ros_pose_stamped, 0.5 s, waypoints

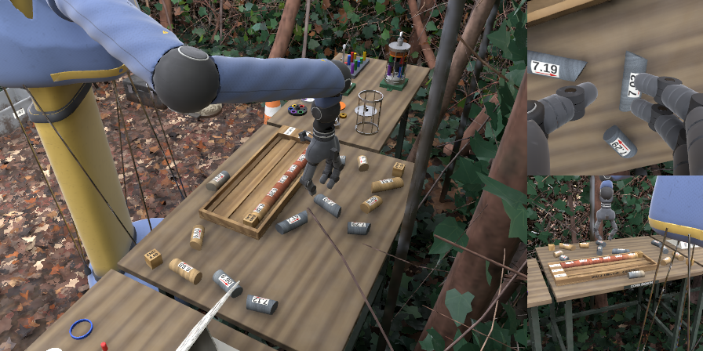R 736 -362 109, -1 3 -100, 75 66 1, 37, tips 0 -31 177, 15 29 178, -15 29 178. Base. Camera 605 -1410 953, -3 79 -61, 100 1 -4
pose: {position: {x: 0.7360, y: -0.3616, z: 0.1088}, orientation: {x: -0.414, y: -0.910, z: -0.012, w: 0.013}}
gripper: {position: 0.0368}
thumb: {thumb_x: 0.0000, thumb_y: -0.0305, thumb_z: 0.1768}
index: {index_x: 0.0152, index_y: 0.0291, index_z: 0.1778}
middle: {middle_x: -0.0152, middle_y: 0.0285, middle_z: 0.1782}
base: {forward: 0.0000, left: 0.0000, turn_left: 0.000}

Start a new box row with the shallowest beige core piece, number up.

pose: {position: {x: 0.8291, y: -0.3469, z: 0.1070}, orientation: {x: -0.817, y: -0.577, z: -0.006, w: 0.000}}
gripper: {position: 0.0365}
thumb: {thumb_x: 0.0000, thumb_y: -0.0305, thumb_z: 0.1769}
index: {index_x: 0.0152, index_y: 0.0283, index_z: 0.1777}
middle: {middle_x: -0.0152, middle_y: 0.0286, middle_z: 0.1782}
